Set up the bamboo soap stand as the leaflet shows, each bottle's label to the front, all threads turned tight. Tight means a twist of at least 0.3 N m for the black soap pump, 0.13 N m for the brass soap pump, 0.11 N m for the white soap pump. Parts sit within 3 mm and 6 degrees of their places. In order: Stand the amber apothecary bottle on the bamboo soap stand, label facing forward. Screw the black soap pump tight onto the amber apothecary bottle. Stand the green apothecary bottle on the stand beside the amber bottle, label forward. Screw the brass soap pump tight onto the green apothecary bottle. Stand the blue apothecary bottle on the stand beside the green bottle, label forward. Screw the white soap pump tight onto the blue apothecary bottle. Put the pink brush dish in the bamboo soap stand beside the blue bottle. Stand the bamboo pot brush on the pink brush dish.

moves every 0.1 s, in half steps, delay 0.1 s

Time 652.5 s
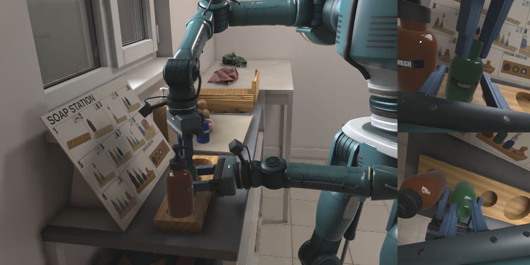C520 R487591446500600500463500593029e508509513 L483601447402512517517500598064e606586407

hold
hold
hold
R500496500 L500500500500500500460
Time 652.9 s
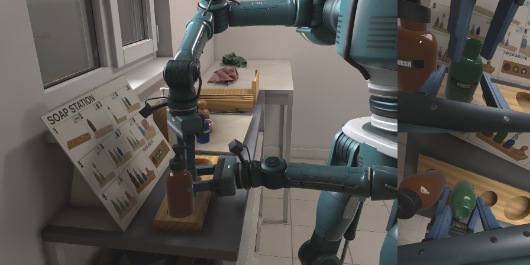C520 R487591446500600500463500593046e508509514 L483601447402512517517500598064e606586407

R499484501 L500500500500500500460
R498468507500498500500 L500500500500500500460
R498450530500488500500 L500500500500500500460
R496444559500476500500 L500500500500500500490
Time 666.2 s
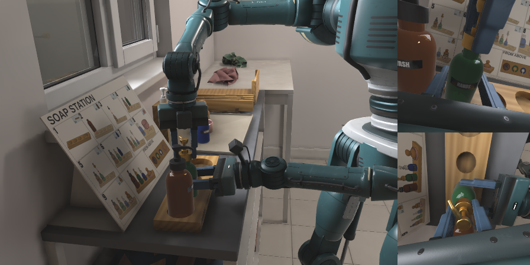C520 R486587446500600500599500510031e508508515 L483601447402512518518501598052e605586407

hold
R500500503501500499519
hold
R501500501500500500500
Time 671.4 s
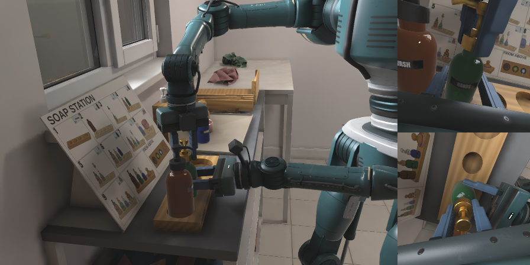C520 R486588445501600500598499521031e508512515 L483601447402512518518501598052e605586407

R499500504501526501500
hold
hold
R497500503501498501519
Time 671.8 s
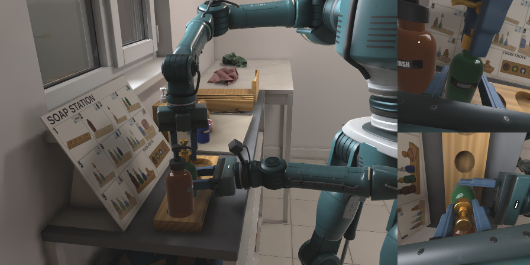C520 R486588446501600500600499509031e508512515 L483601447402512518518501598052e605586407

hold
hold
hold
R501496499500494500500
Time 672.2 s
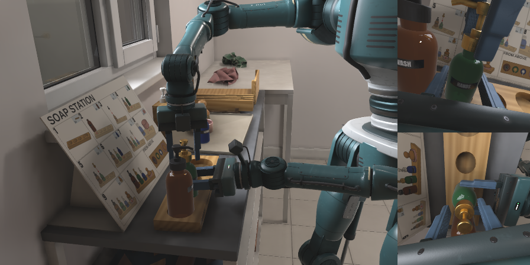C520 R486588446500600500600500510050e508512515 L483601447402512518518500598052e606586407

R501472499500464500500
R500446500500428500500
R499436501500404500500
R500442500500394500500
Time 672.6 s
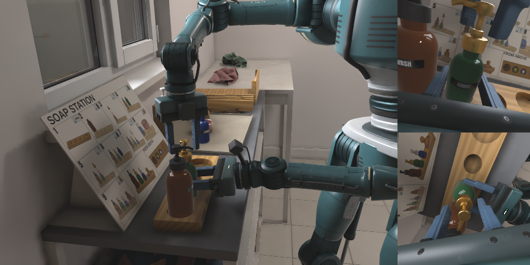C520 R486578446500600500584500555050e508508517 L483601447402512518518500598052e606586407

R500464500500388500500
R500488500500386500500e500494500
R500500500500388500500
R500500500501388501500
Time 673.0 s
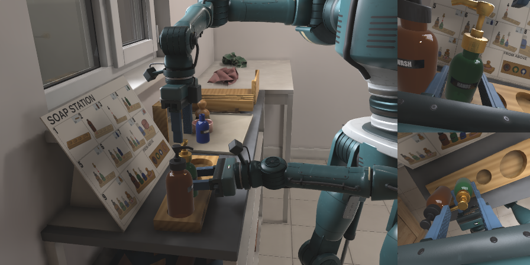C520 R486573446500600500514500599050e508506517 L483601447402512517518500598052e606586407

R500500500501388501500
R500500500500388500500
R500502500500388500500
R500502500500388500500
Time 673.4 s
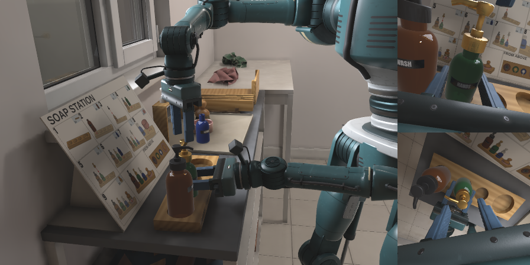C520 R486573446500600500434500575050e508507518 L483601447402512518518500598052e606586407

R500500500500388500500
R500500500500388500500
R500500500500386500500
R500500500501386501500
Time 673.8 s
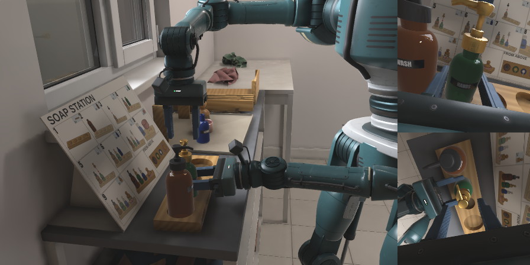C520 R486573446500600500400500498050e508509518 L483601447402512518518500598052e606586407

R500500500501388501500e500496497
R500500500500388500500
R500500500500388500500
R500500500500388500500
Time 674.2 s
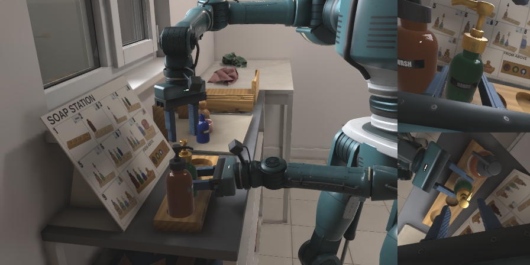C520 R486573446500600500435500424050e508509518 L483601447402512517518500598052e606586407

R500500500500386500500
R500500500500386500500
R500500500501388501500
R500504500501388501500
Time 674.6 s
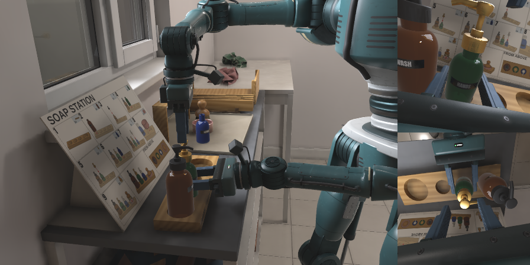C520 R486573446500600500516500401050e508510518 L483601447402512518518500598052e606586407

R500524500501398499500
R500546500501412499500
R500562500500430500500
R500566500499446501460
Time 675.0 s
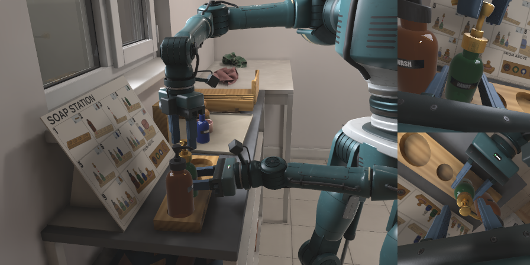C520 R486582446501600500574500433050e508515517 L483601447402512517518500598052e606586407

R500542500500470500460
R500514500501490501460
R501500499500500500462
R499500501500502500500
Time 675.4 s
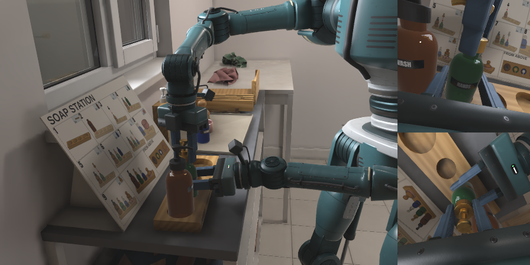C520 R486588446500600500583500444032e508517516 L483601447402512518518500598052e605586407

hold
hold
hold
R499500501500530500500
R499500501500562500500e500492503
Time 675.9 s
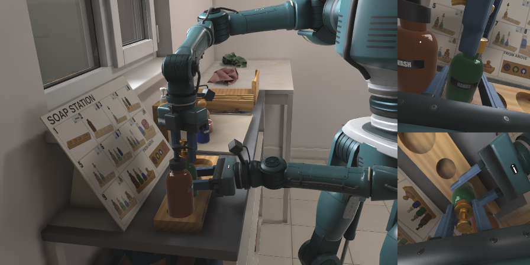C520 R486588446501600500581499441031e508517517 L483601447402512517518500598052e605586407

R499500501500584500500
R499500501500598500500
R499500501500604500500
R499500501500608500500
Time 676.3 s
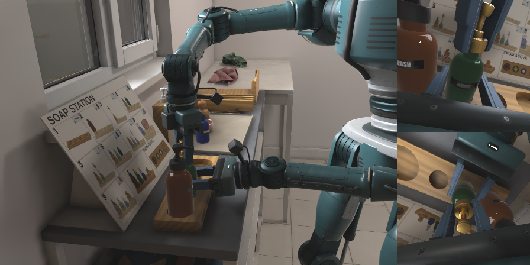C520 R486588446500600500528500404031e508517516 L483601447402512518518501598052e605586406

R497500503500606500500
R497500503500604500500
R497500503500608500500
R497500503500608500500
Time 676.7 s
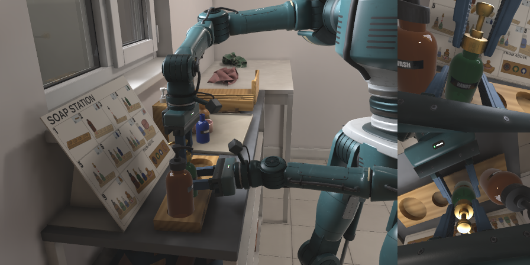C520 R486588446501600500451500413031e508517516 L483601447402512518518501598052e605586406

R497500503500606500500e500494503
R497500503501606501500
R497500503501606501500
R499500504500606500500
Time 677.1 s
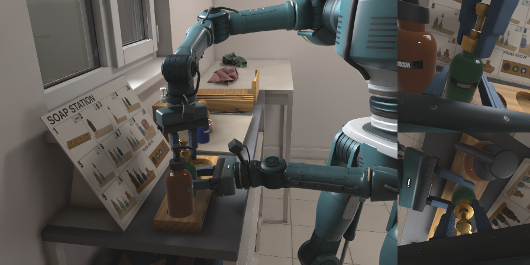C520 R486588445501600500403501475031e508517516 L483601447402512518518501598052e605586407

R499500504500606500500
R500500503501606501500
R500500503501604501500
R499500501501606501500
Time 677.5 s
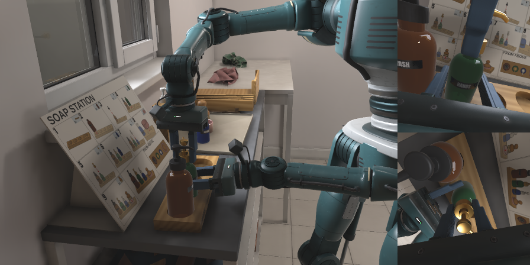C520 R486588446501600500415501552031e508518516 L483601447402512518518501598052e605586407

R499500501500606500500
R500500503499606501500e500496506
R500500503500606503500
R500500500501604501500
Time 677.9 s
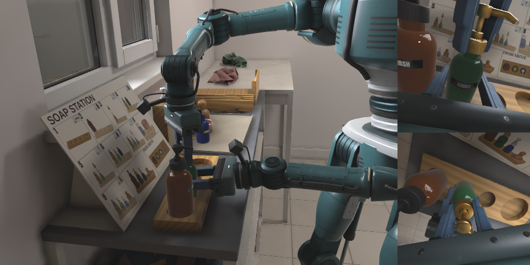C520 R486588446501600499477501597031e508518517 L483601447402512518518501598052e606586407

R500502500501590501500
R499500501500574500500
R500500503500560500500
R501500501501552501500
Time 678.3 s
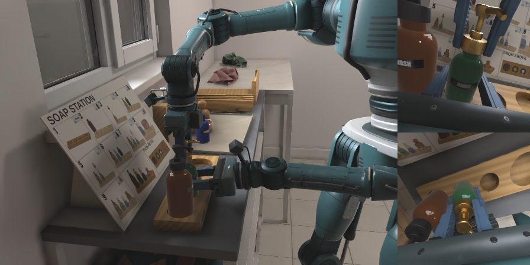C520 R486588446501600500539500592031e508518517 L483601447402512518518500598052e605586407

R500500500501542501500
R500500500500534500500
R499500501500520500500
hold
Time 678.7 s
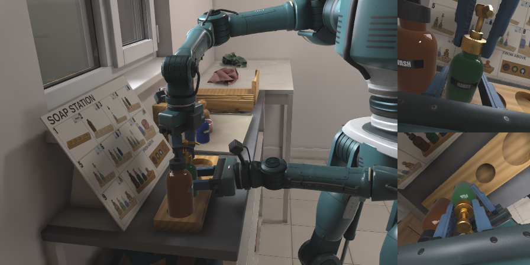C520 R486588446501600500564500577031e508519517 L483601447402512518519500598052e605586407

hold
R500500500501502501519 L499500499500498500512
hold
L500500500
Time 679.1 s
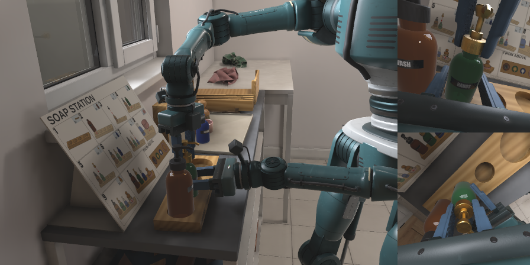C520 R486588446500600500565500576039e508519517 L483601447402512518518500598052e605586407

hold
hold
hold
R500498500 L501500501
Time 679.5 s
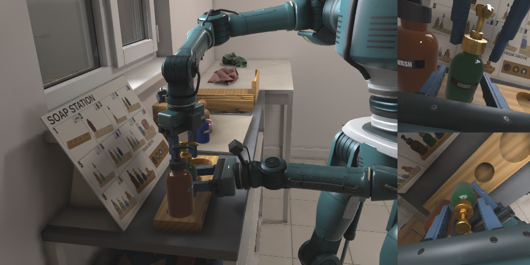C520 R486588446500600500565500576050e508519516 L483601447402512517518500598064e605586407

R500482500 L510498499
R500462500 L521498496
R500428503 L538496494
R503406514e500448523 L554494493e523506486
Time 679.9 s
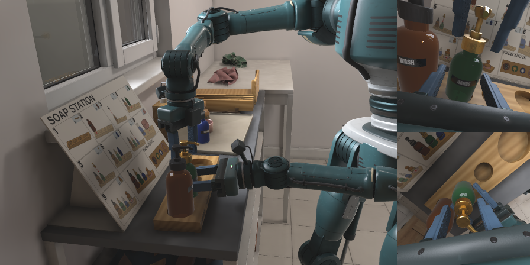C520 R486582446500600500565500576050e508514518 L486601446402512517518500598064e610587404

R506426555e503456561 L559494501e553506483
R508462586e510476588 L556496510e550508494
R506486567 L534498509e524504488
L511498503e498496477
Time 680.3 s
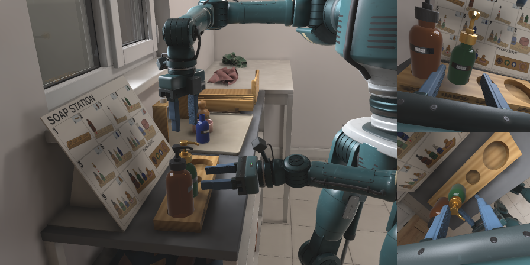C520 R487569459500600500565500576050e509508531 L498600447402512518518500598064e618588401

R501502504 L500500500501500501497e485494476
R505510548 L512504519e497498497
R510518596 L526506542
R508514578 L519504537e504502510
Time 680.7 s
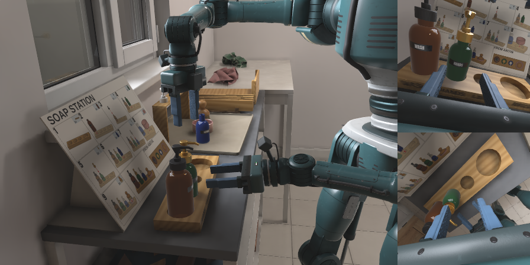C520 R488570466500600500565500576050e512508541 L500600449402511517518500598061e618587400

R505504528 L507502513e486498486
R500500500 L500502497500500500497e479494473
R502506534500500500500 L508504514e487498490
R508516592 L519506540
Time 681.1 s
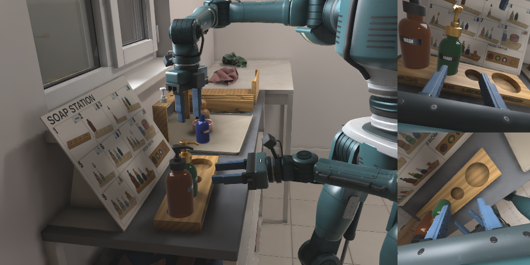C520 R489571474500600500565500576050e514509548 L502601453402511517517500598058e615587397

R513522626 L520506544
R515522628 L515506530e497500511
R515522625 L507504513e492498500
R513522623 L501500504
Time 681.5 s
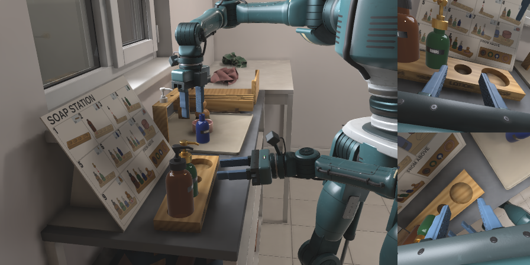C520 R492576501500600499565501576050e528511570 L506602460402511517518500598058e615587400

R513522626
R513522626
R512522622
R512522613503500500500
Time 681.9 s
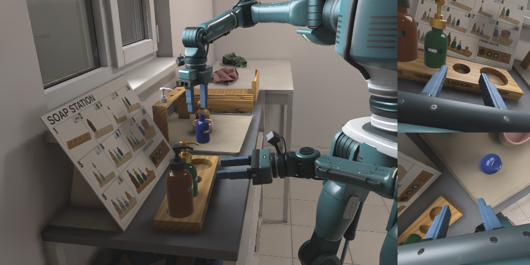C520 R495581528500600499565501576050e547512585 L506602461402511518518500598058e615587400

R510524585
R505524548
R502518523
hold
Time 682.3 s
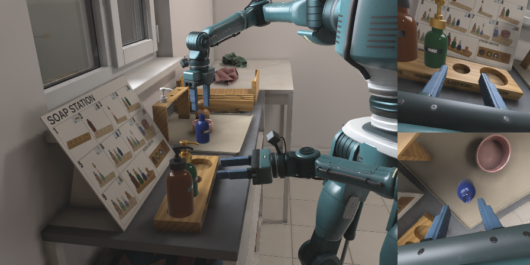C520 R496586544500600500565500576050e555512588 L506602461402511518518500598058e615587400

R500502500
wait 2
R500500500
R500502500500500500496
R501510499
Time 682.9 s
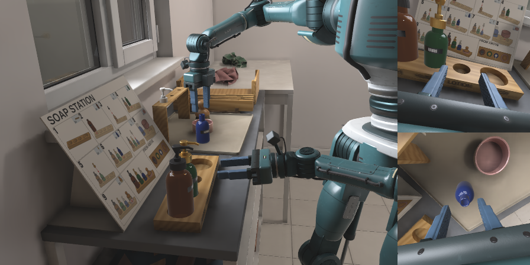C520 R496587544500600500565500576050e554512588 L506602461402511518518500598058e615587400

R501522499499500499490
R503536497497500500500
R503540497497500500500
R503534500
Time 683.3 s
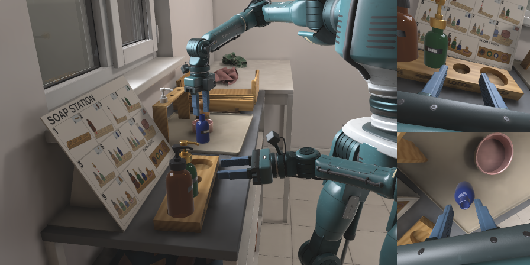C520 R497593544500600499565501576040e553513588 L506602461402511518518500598058e615587400

R501522501
R500510500
hold
hold
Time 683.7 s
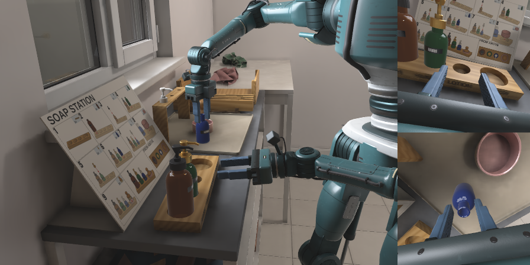C520 R497597544500600499565501576040e552513587 L506602461402511518518500598058e615587400

R500500500500500500460
hold
hold
hold
hold
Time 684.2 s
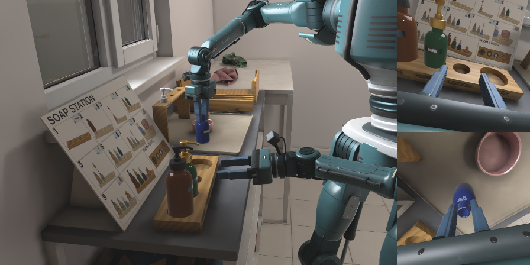C520 R497596544501600499565501576019e552513587 L506602461402511518518500598058e615587400

hold
hold
hold
R500484497
R499466490499498501500
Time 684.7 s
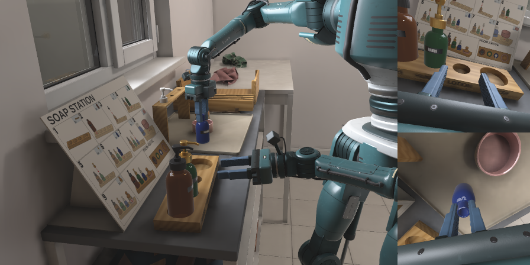C520 R497596544501600499565500576019e553513588 L506602461402511518518500598058e615587400

R497456459500490500500
R493454423500480500500
R488468395500472500500e434498463
R488486381500470500500e417498449
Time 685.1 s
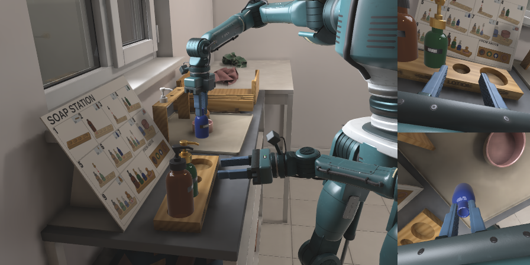C520 R496587532500600498556501583019e545513583 L506602461402511518518500598058e615587400

R490496374500468500500e412500435
R490496377500468500500e416500428
R488494375500468500500
R488494375500470500500
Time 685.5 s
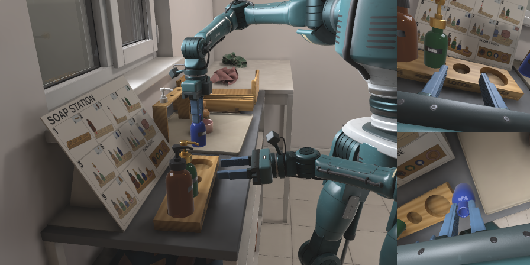C520 R493586505501600499534500594019e526513567 L506602461402511518518500598058e615587400

R490496374499468501500
R490496377499468501500
R491498384501468501500
R491500392501470501500
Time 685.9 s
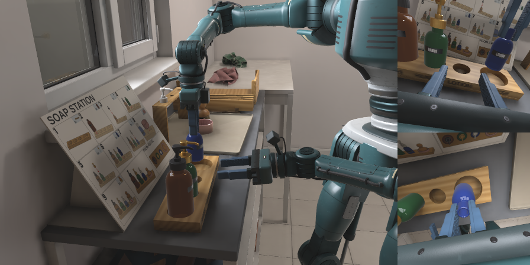C520 R491585477501600500511500599019e513514544 L506602461402511517518500598058e615587400

R493510423499478501500
R495516460497486500500
R497510486
hold
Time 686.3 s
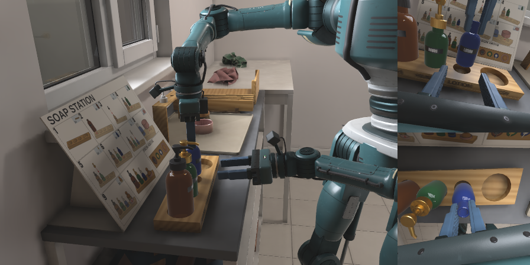C520 R490587463501600500496500600019e510516534 L506602461402511518518500598058e615587400

hold
hold
R500510503501496501500 L491502503
R499520504501494501500 L479504504
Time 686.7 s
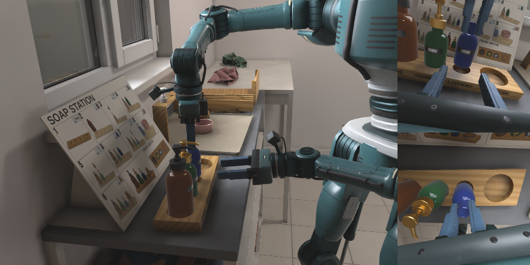C520 R490588463500600500494500600019e510516534 L506602461402511518518500598058e615587401

R500528503500496500500 L463504505
R499532501 L452506508500500497500
R500530500 L449506510
R501522501 L453506509500500500500
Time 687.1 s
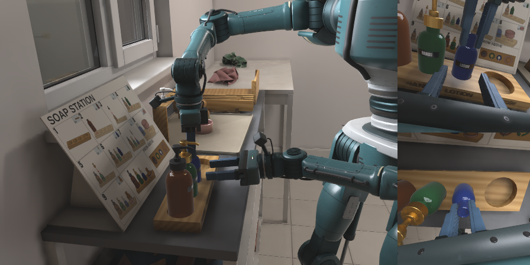C520 R490594463500600500493500600019e510520533 L496603463402512517518500598058e607586405

R500512500 L459506506
L462504506
L467502506e467488509
L476504504
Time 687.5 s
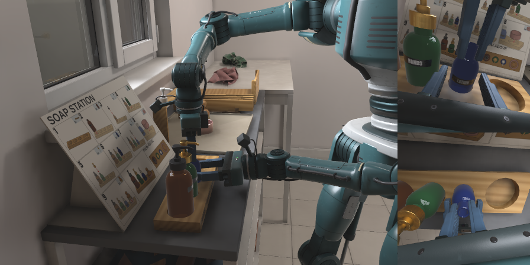C520 R490596463500600500493500600019e510520533 L488604464402512518518500598058e600584408

hold
L497502500
hold
hold
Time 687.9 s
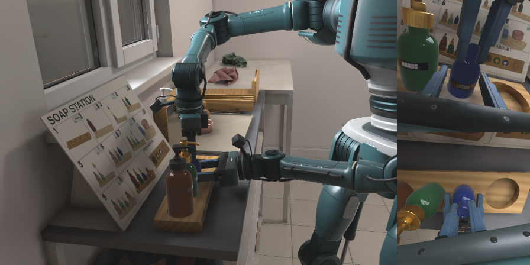C520 R490595463500600500493500600019e510520533 L486605464402512518518500598058e598584409

R500504500500500500523
hold
hold
hold
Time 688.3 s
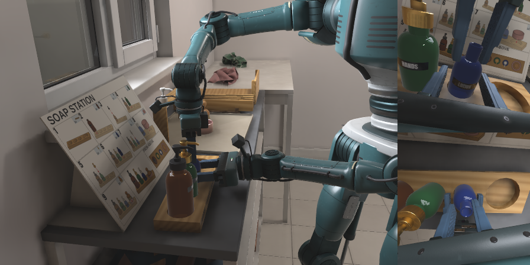C520 R490596463500600500493500600039e510520533 L486605464402512518518500598058e598584409

hold
hold
R500496500 L500500500500500500460
R499482501 L500500500500500500460
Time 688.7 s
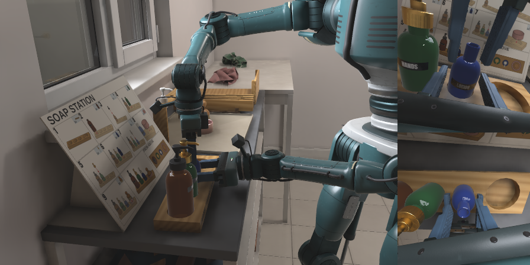C520 R490596463500600500493500600042e510520533 L486605464402512518518500598058e598584409

R498466507500496500500 L500500500500500500460
R495450527500478500500e504466530 L500498500500500500460
R491440551500454500503 L500500500500500500490
R482450582500428500500 L500500500500500500490
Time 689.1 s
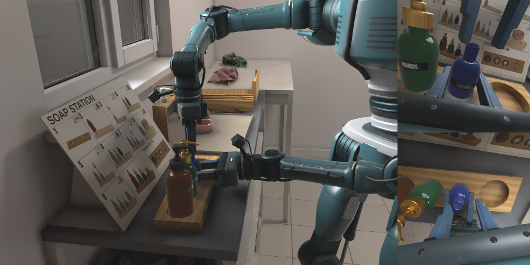C520 R488586469500600500475500597045e511514540 L486605464402512518518500598046e598584409

R477466603500408500500 L500500500500500500490
R475472616500398500500
R475474616501396499500
R477476614503396500500
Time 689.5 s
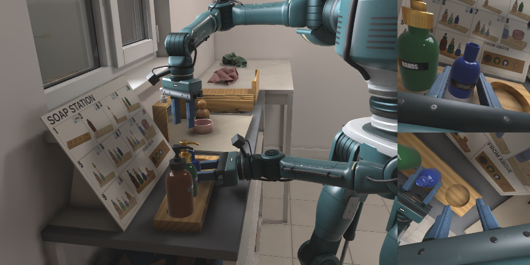C520 R483579494500600500416500554045e520511559 L486605464402512518518500598046e598584409

R475476610501400501503
R477476611501400499500e547488557
R475476613501400499500
R475478607503400500500
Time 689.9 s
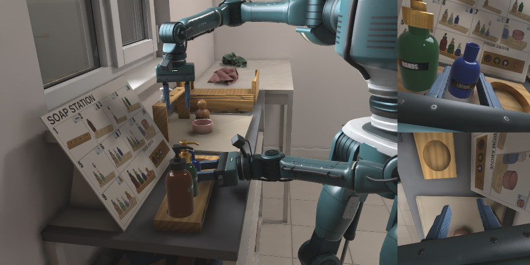C520 R478573518500600499402500482048e530509572 L486605464402512518518500598046e598583409

R477478606503400500500
R473478601500404500500
R467478601501406499503
R463478597503406500500
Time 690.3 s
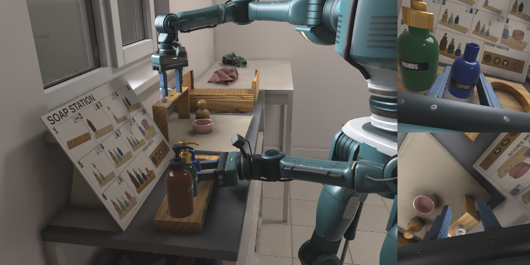C520 R472568541500600500439500421048e537509578 L486605464402512518518500598046e598583409

R459480590501406499500
R465488573501420499500
R477500545501448501500
R487506524501472501500
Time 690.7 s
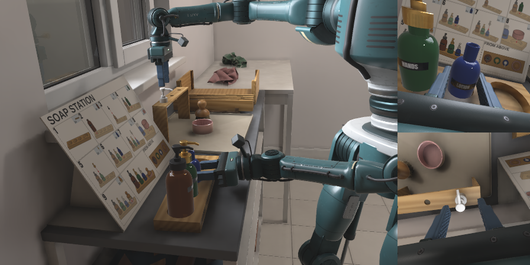C520 R464566557500600499491499400051e537509578 L486605464402512518518500598046e598583409

hold
hold
hold
hold
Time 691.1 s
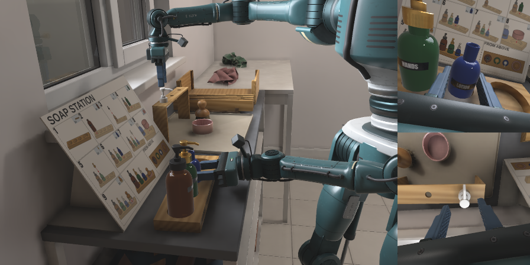C520 R464566558500600500496500400051e537509578 L486605464402512518518500598046e598583409

R500508500
R499518499
R499534499
R497544500500500500495e494504497
